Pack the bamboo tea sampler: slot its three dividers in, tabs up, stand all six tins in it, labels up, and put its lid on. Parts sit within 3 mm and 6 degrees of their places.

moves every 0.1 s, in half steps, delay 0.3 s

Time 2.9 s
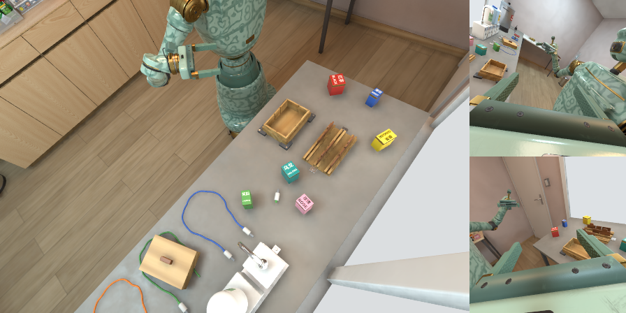C563 R462644413598514514514502401110e383689449 L560636490415506447448467579110e587672576

hold
B501498500
B503493501
B506485502
B509477502
B512470502
B514463503
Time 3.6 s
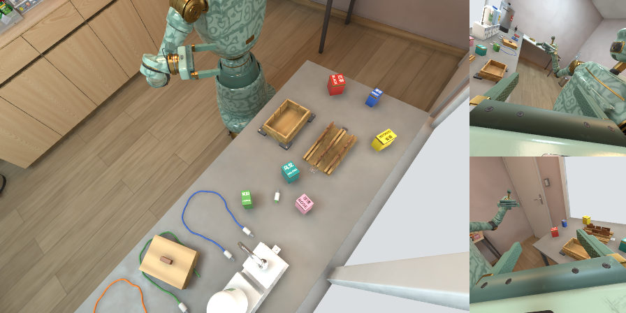C563 R462644412598514514514502401110e383689448 L560636489415506447448468579110e586672575

B517457505
R497500499 B520451505
B522446505
L499500498 B523442506
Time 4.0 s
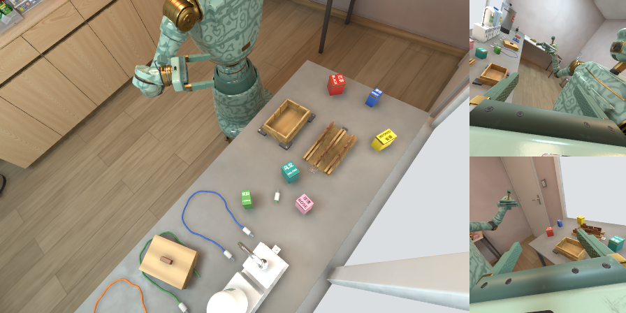C563 R457644398598514515514502401110e378689436 L554636476416506447448468579110e581672564

B525438506
B526435506
B527433507
B528432507
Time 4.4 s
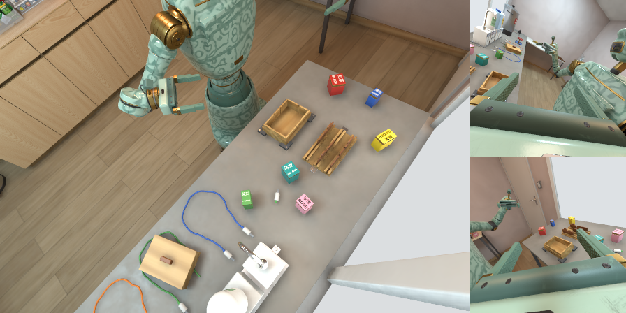C563 R449644376598514516516502401110e370689413 L545636455417506445446467578110e571672545

B528431507
B527431506
B527433506
B526436506
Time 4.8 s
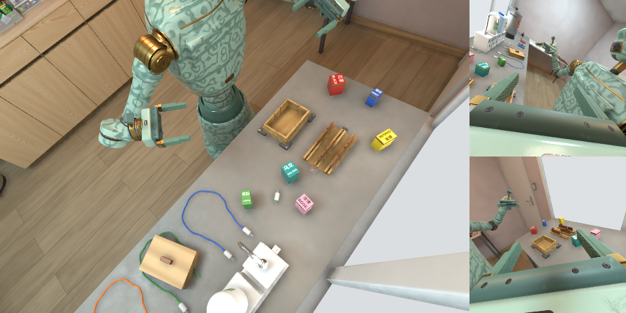C563 R440644348597514518518502402110e360689384 L534636429418506444445468577110e558672519

B525439506
B523442506
B521447506
B519452505
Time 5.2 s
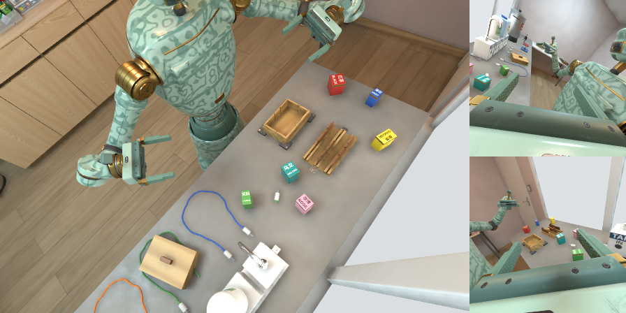C563 R431644320597514520520502402110e351689354 L524636403419506442443467576110e546672494

B517458504
B514465503
B511472503
L500498504 B508479502
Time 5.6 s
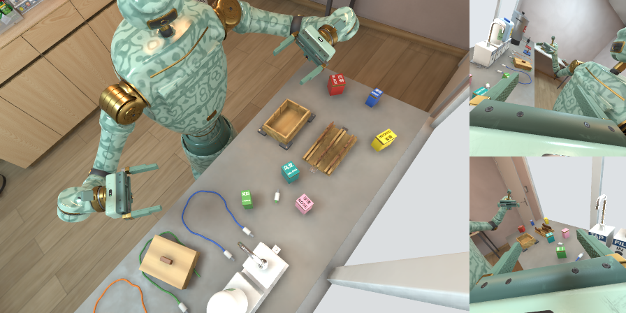C563 R425644298597514522521502402110e344689330 L516636383420506441442467575110e537672473

B506486501
hold
hold
hold
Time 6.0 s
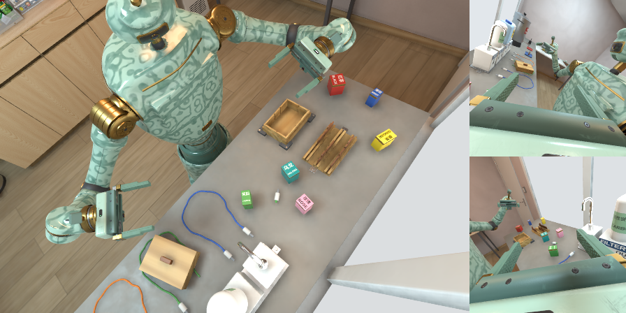C563 R421644287597513522522503403110e340689317 L513636372420507440442467574110e532672461

hold
hold
hold
hold
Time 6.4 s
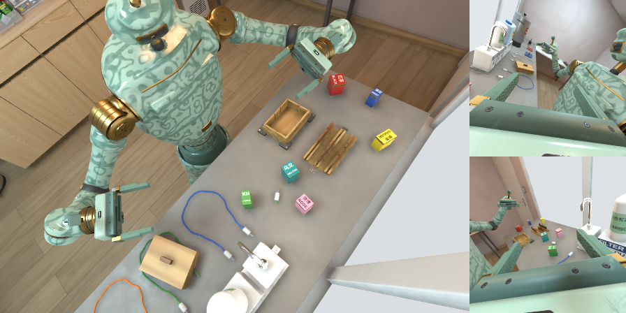C563 R422644287597514522522502403110e339689315 L513636372420506440442468575110e532672460

L509520491503500492460
L521544479507500481460
L535566466510500474460
L545580460512498468460
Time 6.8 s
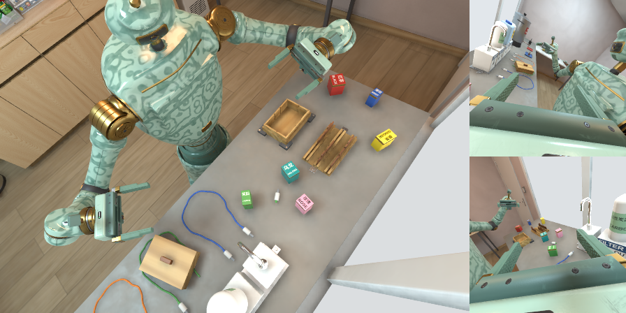C563 R421644287597514522522502402110e339689316 L513636372420507440442468574110e532672460

L551588457515498465460
L556590459515498465487
L561588461517498464500
L565586464517498464500
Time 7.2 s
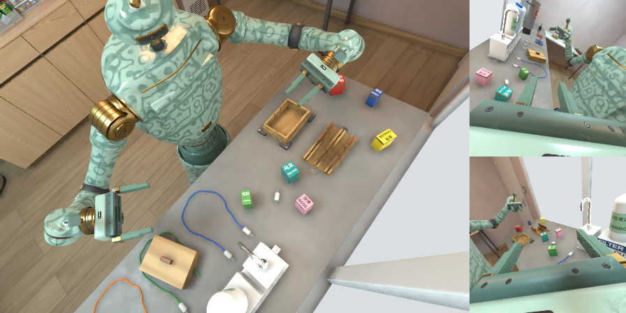C563 R421644287597514522522502402110e339689316 L521651364424527441436474572030e534669456

L568584467516498462500
L571582468517498464500
L576578470517498464500
L580574472518498463500
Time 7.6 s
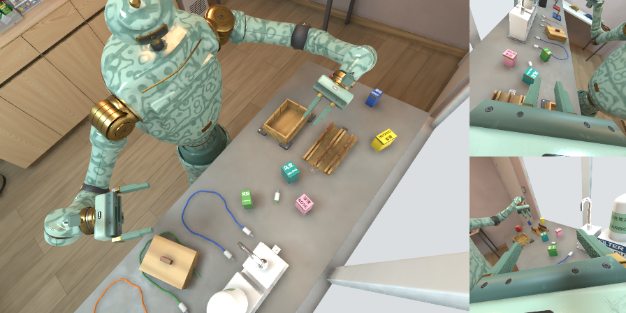C563 R421644287597514522522502402110e339689316 L534669356434551445430483569028e537663448

L579568475518498463500
L576562479516498467500
L562550483513498475500
L547534487511498480500
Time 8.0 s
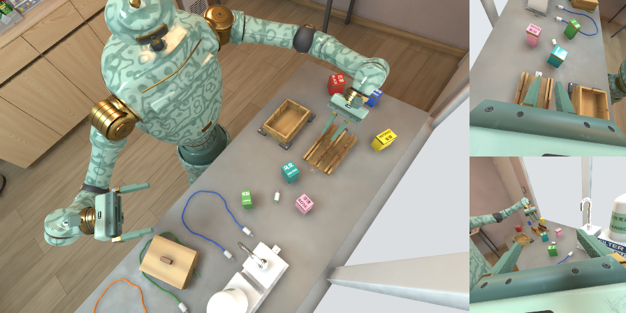C563 R421644287597514522522502402110e339689316 L550686350450572453426493567028e539658438

L525516493
hold
hold
L498500501
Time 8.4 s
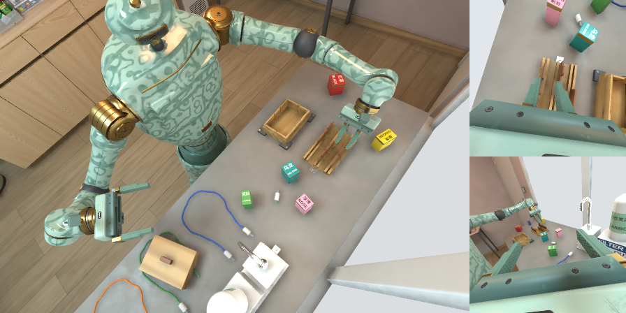C563 R422644286597514522522502402110e339689316 L562695346463584459425499566028e538654427

hold
hold
hold
hold
L501512497
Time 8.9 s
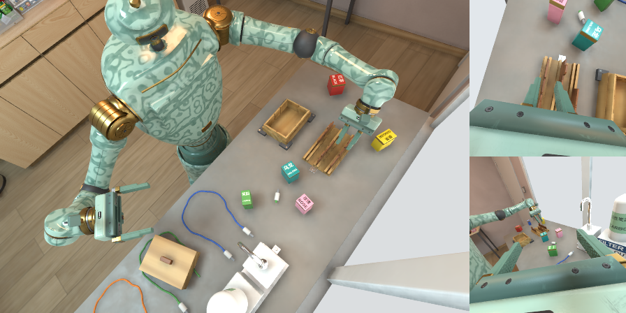C563 R421644287597514522522502402110e339689316 L562695346464584459425500566028e538654427

L501524493
L501528493
L501524497
L500524500
L500524500
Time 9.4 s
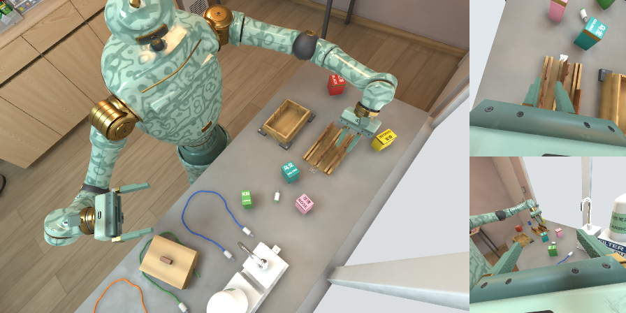C563 R421644286597514522522502402110e339689316 L562699345464584459425500566028e537655425

L500524500
L500522500
L500520500
L498518501
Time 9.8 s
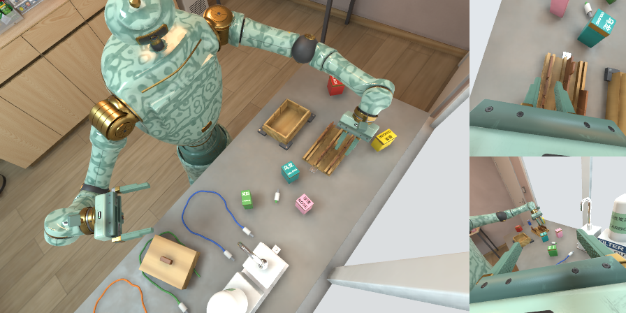C563 R421644287597514522522502402110e339689316 L562704345464584459425500566028e537657424

L498512501
hold
hold
hold
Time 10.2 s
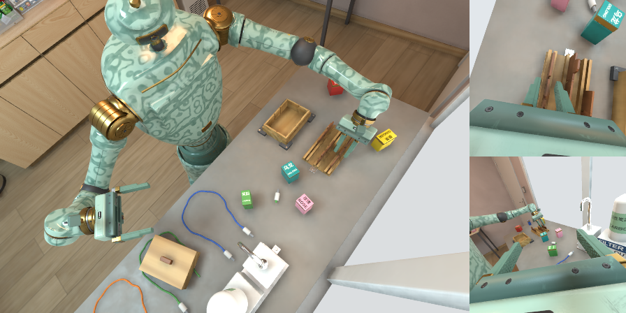C563 R421644287597514522522502402110e339689316 L562708345464584459425500566028e536659423

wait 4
L501498502500500500472
hold
hold
L498500501
L498496501
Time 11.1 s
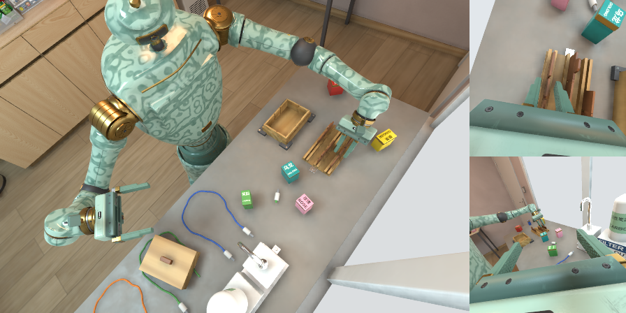C563 R421644287597514522522502402110e339689316 L562708345464584459425500566011e536659423

L500472500
L501444497498494501500
L500422491498478501500
L501416484500458500500e510494537
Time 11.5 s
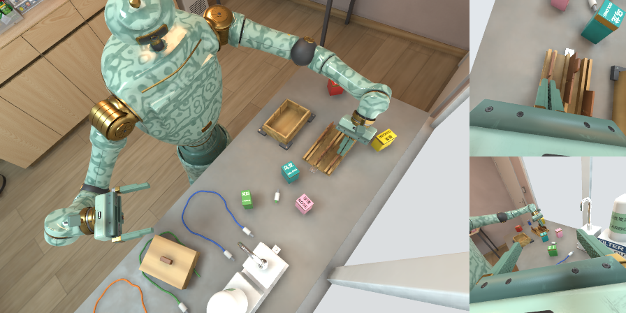C563 R421644287597514522522502402110e339689316 L562708345464584459425500566003e536659423

L502440475500442500500
L503472472500432500500
L503492479498428501500
L505496487498426501500
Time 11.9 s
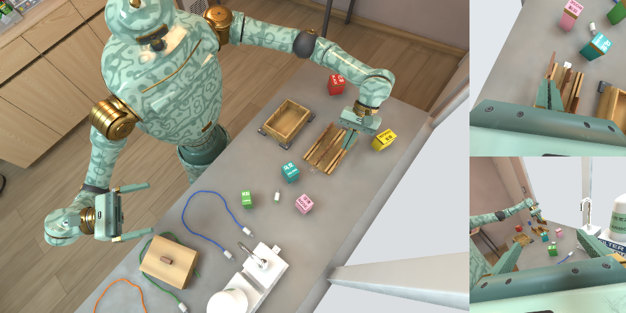C563 R421644287597514522522502403110e339689316 L563692342473584452413500549003e538656428

L506498499498426501500
L506498508500426500500
L506498517500426500500
L504498523501426502500e501496513
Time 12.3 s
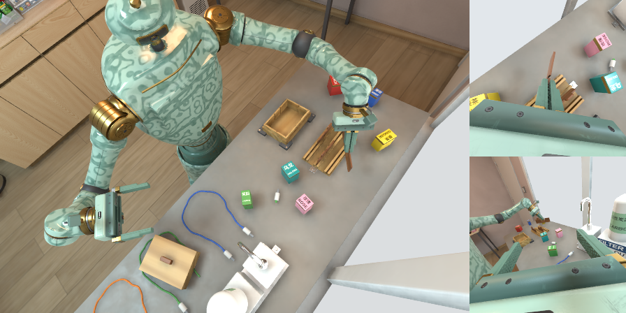C563 R421644287597514522522502403110e339689315 L564691339500583445400499499003e538660434

L497498532501426502500e508476514
L493498543500426500500e514458516
L487500550500428500500e515450513
L483498554499428503500e512444503
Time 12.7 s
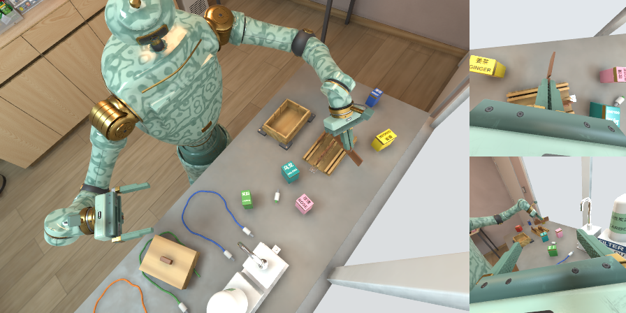C563 R421644287597514522522502403110e339689315 L565690342527584452414499449003e538662438

L477498556499426503500e510442493
L471498557501426502500e509438481
L462500557501426502500e505438473
L456498557501426502500e502440466
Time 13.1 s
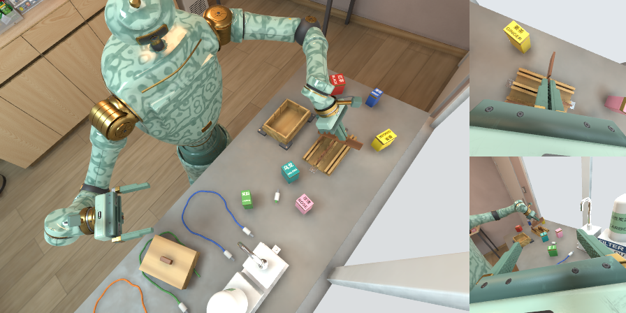C563 R421644287597514522522502403110e339689316 L562690353547584472451498413003e540653441

L444498561502426504500e498442461
L432500564502426504500e495442465
L414498568502426504500e492442462
L400498574502426504500e490444467
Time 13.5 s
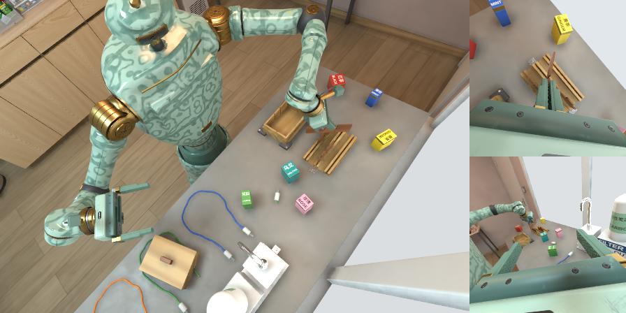C563 R421644287597514522522502402110e339689316 L554691365555584499502497400003e542640437

L393498575502430504500e489454470
L400498570502436504500e494474481
L423512553502452504500e498496486
L451520531502468504500e499506489
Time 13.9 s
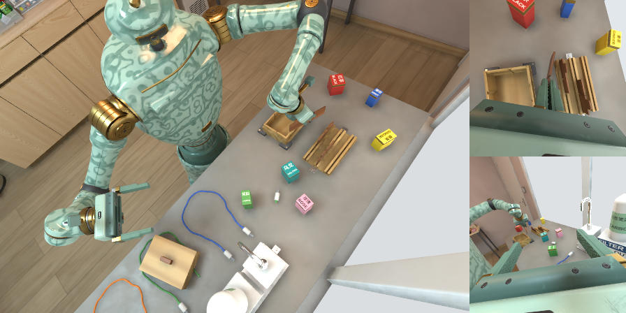C563 R421644286597513522522502403110e339689316 L536691379547584526551498414003e540629430

L475514513e499502492
L489504505501494502500
hold
hold
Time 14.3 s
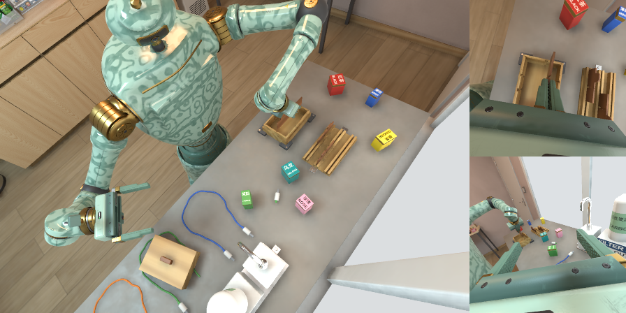C563 R422644286597514522522502402110e340689315 L522693389536585539575499434003e539626427

L500500500
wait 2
L499508503
L501516506502502499500
L501520506
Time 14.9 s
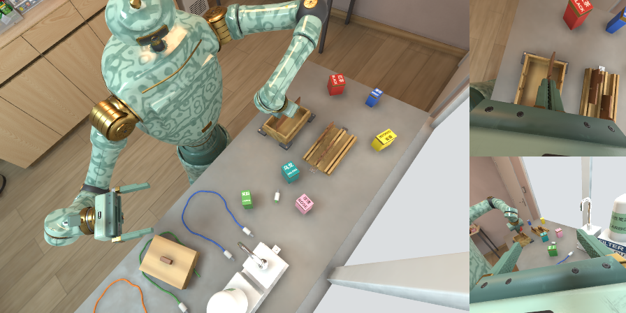C563 R421644287597514522522502402110e340689315 L522694389535585540575499434003e539626426

L501516502
L500514500
L498514501
L498514501
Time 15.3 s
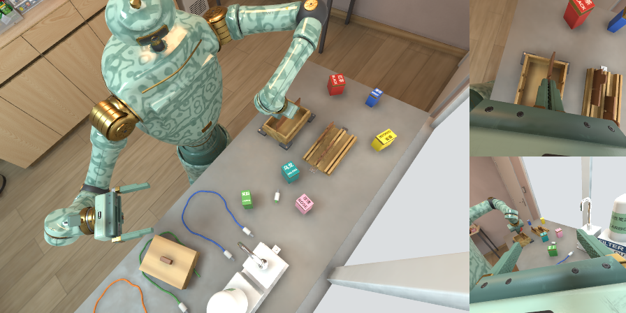C563 R421644287597514522522502402110e340689315 L522696390536584540575500434003e539628426

L500512500
L500506500
hold
hold
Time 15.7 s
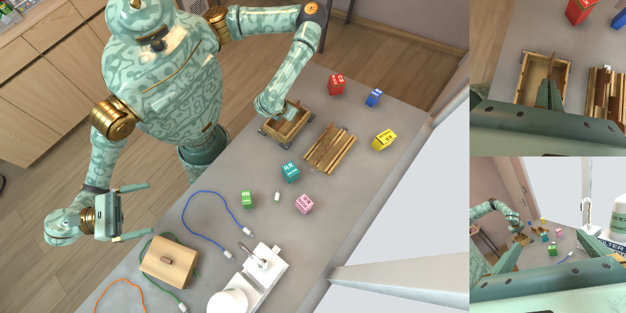C563 R421644287597514522522502402110e340689315 L522700390536584540575500434003e540630426

hold
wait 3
L501514502
L501528502
L498536501
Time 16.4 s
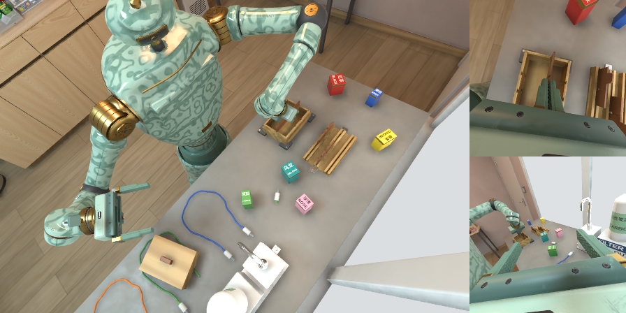C563 R421644287597514522522502402110e340689315 L522700390536584540575499434003e540631425

L498532501
L498526501
L500518500
L500510500
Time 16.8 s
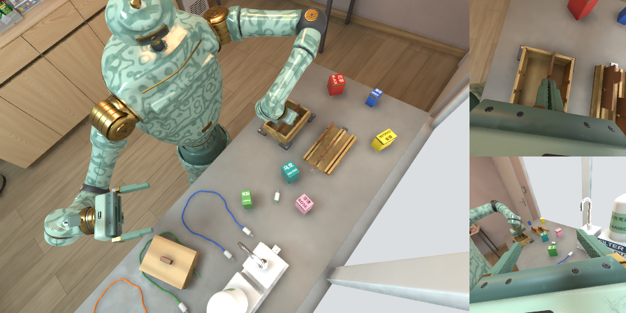C563 R421644287597514522522502402110e340689315 L522706390536584540575500434003e540634425

hold
hold
hold
hold
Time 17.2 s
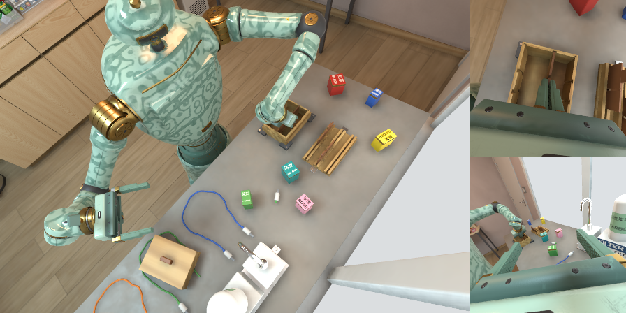C563 R421644287597514522522502403110e340689315 L522709390536584540575499434003e540637424

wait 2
L501504502501500502525
hold
L501504502500500500500
L498498501
L497484499500502500500
L500460496500504500500
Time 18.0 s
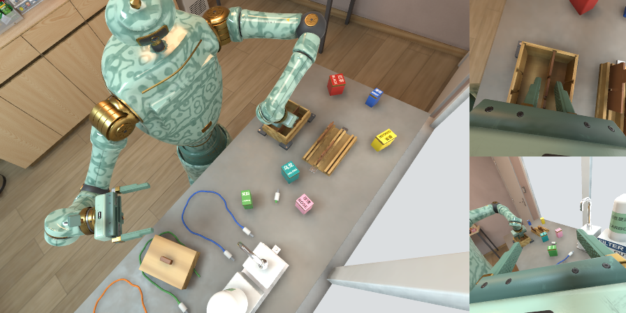C563 R421644286597514522522502402110e340689315 L522710390535584540575500434028e540637424

L508444483498518496500
L515440465499540492500
L521446449499558489500
L521454440499566487500
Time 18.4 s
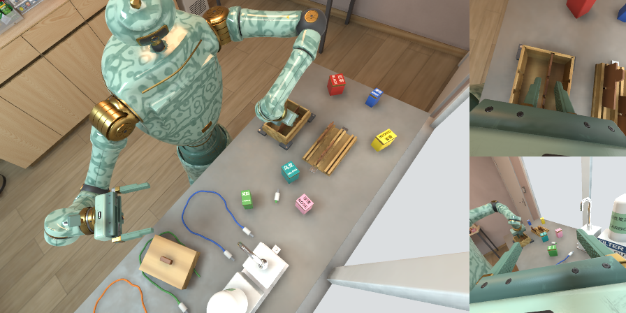C563 R421644287597514522522502402110e340689315 L522705389537584539573500432028e539635424

L522460437498568486500
L520462438498568486500
L519462436499568487500
L517462435499568487500
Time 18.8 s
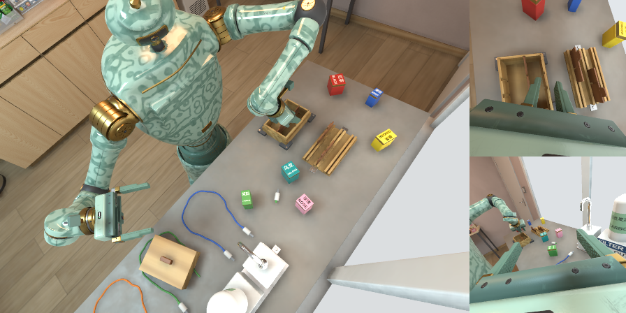C563 R421644286597514522522502402110e340689315 L526694378556581519539494408028e537623421

L517462435498568486500
L516462438498568486500
L514464439499568487500
L511464438499568487500
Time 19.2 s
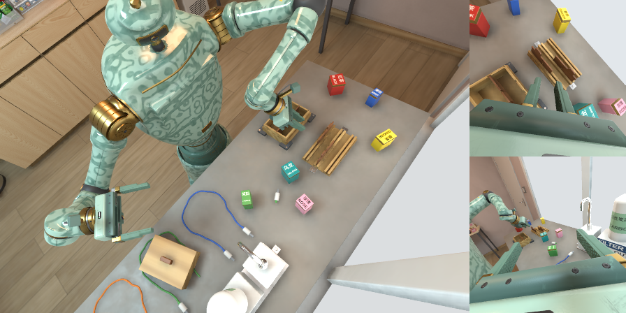C563 R421644287597513522522502403110e340689315 L530686365565575488490492401028e536616422

L511464438497566488500e510502550
L510464440497562488500
L507470453498554490500
L506478464499542492500
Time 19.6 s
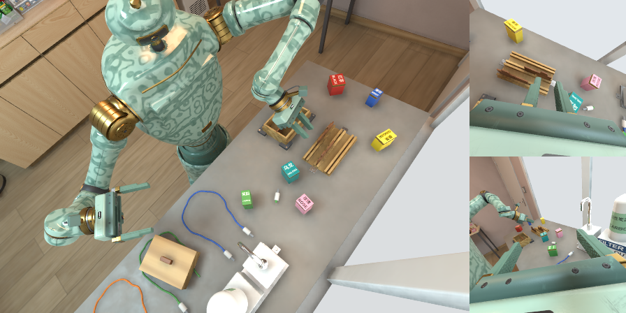C563 R421644287597514522522502403110e340689315 L533679351558569456443495418028e537614431

L503486479498526495500
hold
L500498500498502501500
hold
